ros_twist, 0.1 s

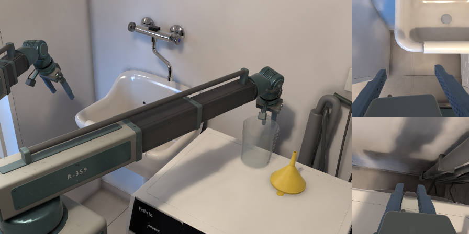R 897 -383 949, 42 3 -91, 7 -100 -1, 22. L 605 350 949, 42 4 -91, 9 -100 0, 80. Camera -307 -746 1718, 72 45 -53, 55 -83 4

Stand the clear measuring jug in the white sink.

right_twist: {linear: {x: 0.000, y: 0.000, z: 0.012}, angular: {x: 0.00, y: 0.00, z: 0.00}}
right_gripper: {position: 0.000}
left_twist: {linear: {x: 0.003, y: 0.002, z: 0.008}, angular: {x: 0.00, y: 0.00, z: 0.00}}
left_gripper: {position: 0.080}
